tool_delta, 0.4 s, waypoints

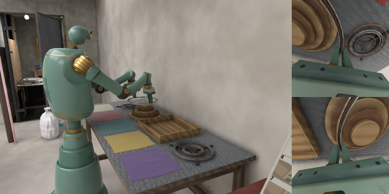R 36 401 1615, 16 98 10, -55 1 84, 10. L -108 401 1822, 15 98 11, -56 -1 83, 10. Base. Camera 540, 0 22 98, 100 1 0

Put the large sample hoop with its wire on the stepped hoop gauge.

R501501499500500499490 L500500499500500499490 B500490500
